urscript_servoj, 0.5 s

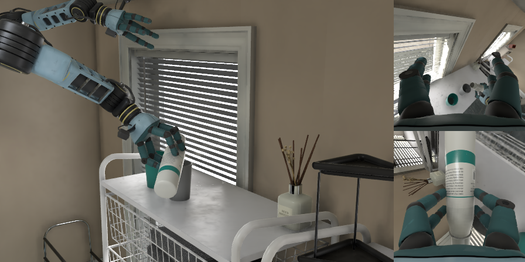R joints 78 102 -104 119 27 -69 -68, 384 -597 993, 33 -66 -67, -17 66 -73, 43, tips 19 -28 130, 19 31 131, -19 33 131, -19 -30 131. L joints 102 -19 -83 57 -117 37 -33, 522 -341 1300, 52 -77 -36, -71 -63 32, 112, tips 19 66 131, 19 -66 131, -19 -66 131, -19 66 131. Torso joints 784. Camera -354 -1459 1287, 68 71 -20, 72 -69 0
servoj([1.3591, 1.7805, -1.8209, 2.0731, 0.4690, -1.1982, -1.1898]) # right
rq_move(156) # right
set_thumb([0.019, -0.028, 0.130]) # right
set_index([0.019, 0.031, 0.131]) # right
set_middle([-0.019, 0.033, 0.131]) # right
set_ring([-0.019, -0.030, 0.131]) # right
servoj([1.7864, -0.3343, -1.4419, 0.9956, -2.0370, 0.6415, -0.5706]) # left
rq_move(0) # left
set_thumb([0.019, 0.066, 0.131]) # left
set_index([0.019, -0.066, 0.131]) # left
set_middle([-0.019, -0.066, 0.131]) # left
set_ring([-0.019, 0.066, 0.131]) # left
set_torso([0.784])

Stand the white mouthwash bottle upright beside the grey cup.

servoj([1.4603, 1.9859, -1.8988, 2.0768, 0.5030, -0.7766, -1.0600]) # right
rq_move(189) # right
set_thumb([0.019, -0.012, 0.126]) # right
set_index([0.019, 0.005, 0.124]) # right
set_middle([-0.019, 0.005, 0.124]) # right
set_ring([-0.019, -0.004, 0.124]) # right
servoj([1.7829, -0.3343, -1.4389, 0.9964, -2.0420, 0.6435, -0.5709]) # left
